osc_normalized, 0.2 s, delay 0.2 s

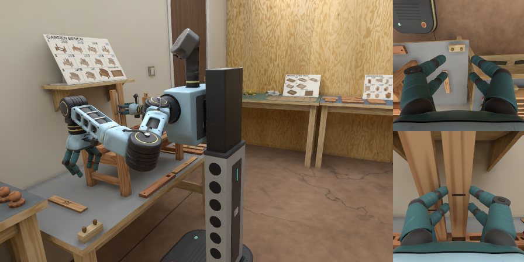R 624 -99 384, 100 5 0, 5 -100 1, 33, tips 19 -24 130, 19 25 131, -19 25 131, -19 -24 131. L 215 470 295, 0 0 -100, 0 100 0, 43, tips 18 30 131, 19 -30 131, -19 -30 131, -19 30 131. Base. Camera -541 947 648, 50 -82 -27, -86 -52 -3

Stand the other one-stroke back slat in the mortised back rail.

[-0.006, -0.007, -0.017, 0.009, 0.011, 0.000, 0.66, 0.000, 0.000, 0.000, 0.000, 0.000, 0.000, 0.000, 0.000, 0.000, 0.000, 0.000, 0.000, 0.000, 0.000, 0.000, 0.000, 0.000, 0.000, 0.22, 0.000, 0.000, 0.000, 0.000, 0.000, 0.000, 0.000, 0.000, 0.000, 0.000, 0.000, 0.000, 0.000, 0.000, 0.000]
